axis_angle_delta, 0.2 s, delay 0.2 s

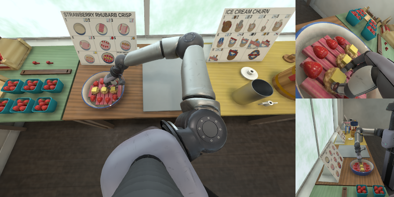R 464 39 46, -16 7 -98, 41 91 0, 15, tips 13 20 104, 13 56 105, 6 37 56, -8 35 49. Base. Head -26 67. Camera 103 -27 581, 35 -17 -92, -44 -90 0

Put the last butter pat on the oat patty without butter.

position: 0.0 0.0 1.0; gripper: 1.7; thumb: 0.0 -0.2 0.0; index: 0.0 0.2 0.0; middle: 0.0 0.0 0.0; ring: 0.0 0.0 0.0
base: 0.0 0.0 0.0
head: 0.0 -0.1
